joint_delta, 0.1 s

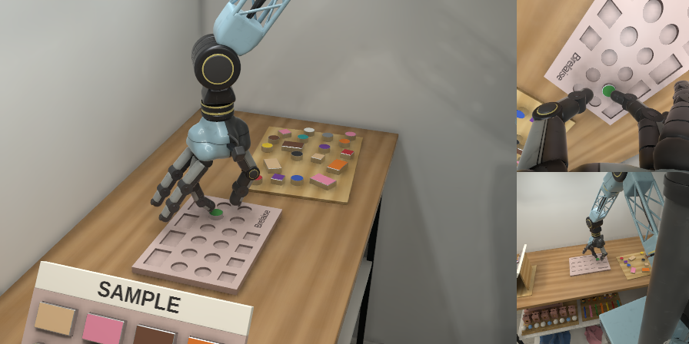R joints 6 47 11 99 -15 38 -14, 737 20 52, -4 -2 -100, 88 47 -4, 30, tips 0 -29 176, 30 120 161, 0 24 177, -30 120 161. Torso joints 534. Camera 583 1146 694, 7 -89 -46, -100 -9 3

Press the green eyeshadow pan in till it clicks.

R495507493498496513503503t500501500i500505496m500503501r500505496
